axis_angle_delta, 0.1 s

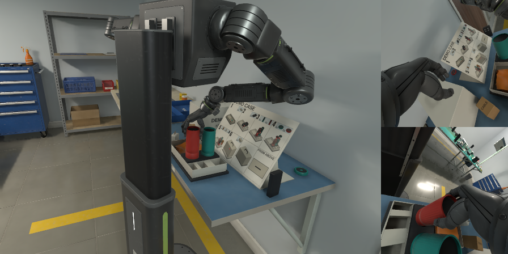R 174 77 970, 6 3 -100, -67 74 -2, 52, tips 12 12 104, 17 76 107, 3 77 105, -10 73 102, -23 74 92. L 382 328 1122, 11 -17 -98, -53 82 -20, 27, tips 13 -19 104, 20 -59 106, 5 -59 105, -8 -34 55, -18 -33 50. Base. Camera -456 -608 1357, 62 70 -36, 75 -66 3

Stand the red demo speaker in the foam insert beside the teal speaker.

right position: 0.0 0.0 -0.6; rotation: 0.20 -0.96 -0.21 0.1; gripper: 3.7; thumb: 0.3 4.0 -1.4; index: -0.2 -1.5 0.0; middle: 0.2 -2.2 -0.4; ring: 0.0 -0.5 -0.1; little: 0.0 0.0 0.0
left gripper: 2.7; thumb: 0.0 0.0 0.0; index: 0.0 0.0 0.0; middle: 0.0 0.0 0.0; ring: 0.0 0.0 0.0; little: 0.0 0.0 -0.1
base: 0.0 0.0 0.0
